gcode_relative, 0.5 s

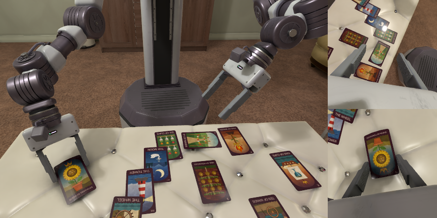R 624 -324 11, 43 25 -87, 50 -87 0, 70. L 551 67 136, 10 -60 -79, -99 -17 0, 84. Camera 941 -122 440, -78 10 -61, 13 99 1

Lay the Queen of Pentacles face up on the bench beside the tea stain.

T1 G91 G1 X-3.9 Y0.1 Z25.2 A-0.6 B0.6 C0.0 S82.0
